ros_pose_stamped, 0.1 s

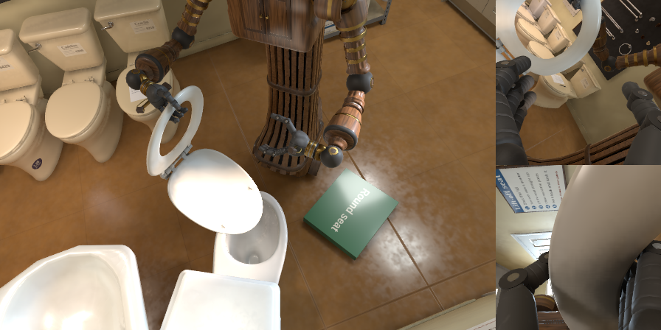R 541 -168 1133, 27 96 -3, 1 -4 -100, 21, tips 0 -17 141, 23 29 145, 0 22 144, -23 16 144. L 449 131 1026, -4 -100 3, -70 5 71, 103, tips 0 62 145, 23 -60 147, 0 -59 147, -23 -59 147. Camera 1054 462 2027, -39 -30 -87, -43 90 -12
right_pose: {position: {x: 0.5407, y: -0.1676, z: 1.1331}, orientation: {x: -0.713, y: 0.091, z: -0.102, w: 0.688}}
right_gripper: {position: 0.0210}
right_thumb: {thumb_x: 0.0000, thumb_y: -0.0169, thumb_z: 0.1410}
right_index: {index_x: 0.0230, index_y: 0.0290, index_z: 0.1448}
right_middle: {middle_x: 0.0000, middle_y: 0.0218, middle_z: 0.1445}
right_ring: {ring_x: -0.0230, ring_y: 0.0163, ring_z: 0.1441}
left_pose: {position: {x: 0.4490, y: 0.1309, z: 1.0256}, orientation: {x: 0.638, y: -0.279, z: 0.259, w: 0.670}}
left_gripper: {position: 0.1034}
left_thumb: {thumb_x: 0.0000, thumb_y: 0.0616, thumb_z: 0.1450}
left_index: {index_x: 0.0230, index_y: -0.0597, index_z: 0.1469}
left_middle: {middle_x: 0.0000, middle_y: -0.0595, middle_z: 0.1470}
left_ring: {ring_x: -0.0230, ring_y: -0.0593, ring_z: 0.1469}

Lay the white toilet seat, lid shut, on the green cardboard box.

right_pose: {position: {x: 0.5429, y: -0.1348, z: 1.1244}, orientation: {x: -0.721, y: 0.089, z: -0.116, w: 0.677}}
right_gripper: {position: 0.0056}
right_thumb: {thumb_x: 0.0000, thumb_y: -0.0121, thumb_z: 0.1387}
right_index: {index_x: 0.0230, index_y: 0.0170, index_z: 0.1436}
right_middle: {middle_x: 0.0000, middle_y: 0.0172, middle_z: 0.1436}
right_ring: {ring_x: -0.0230, ring_y: 0.0152, ring_z: 0.1440}
left_pose: {position: {x: 0.4472, y: 0.1316, z: 1.0264}, orientation: {x: 0.637, y: -0.280, z: 0.259, w: 0.670}}
left_gripper: {position: 0.1038}
left_thumb: {thumb_x: 0.0000, thumb_y: 0.0625, thumb_z: 0.1450}
left_index: {index_x: 0.0230, index_y: -0.0595, index_z: 0.1468}
left_middle: {middle_x: 0.0000, middle_y: -0.0599, middle_z: 0.1470}
left_ring: {ring_x: -0.0230, ring_y: -0.0597, ring_z: 0.1468}
